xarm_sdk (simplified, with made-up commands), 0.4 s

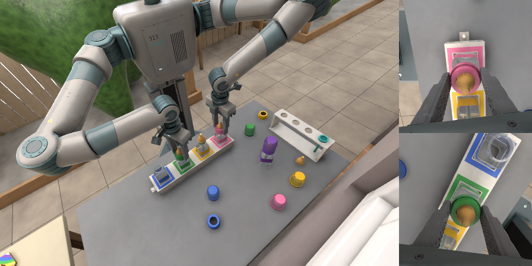R 431 -167 131, -1 0 -100, -92 -39 1, 51. L 415 52 132, 0 0 -100, 99 15 0, 51. Base. Camera 863 -262 760, -59 27 -76, 52 85 -10
right.set_servo_cartesian([430.6, -167.3, 131.3, 179.7, 0.2, -66.8])
right.set_gripper_position(339)
left.set_servo_cartesian([415.0, 52.0, 132.0, -179.8, 0.0, 98.7])
left.set_gripper_position(339)
base.move(0.0, 0.0, 0.0)

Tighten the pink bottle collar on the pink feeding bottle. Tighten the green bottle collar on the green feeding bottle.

right.set_servo_cartesian([430.2, -167.6, 130.4, 180.1, 0.2, -43.4])
right.set_gripper_position(405)
left.set_servo_cartesian([415.7, 51.8, 131.5, -180.1, -0.2, 121.6])
left.set_gripper_position(405)
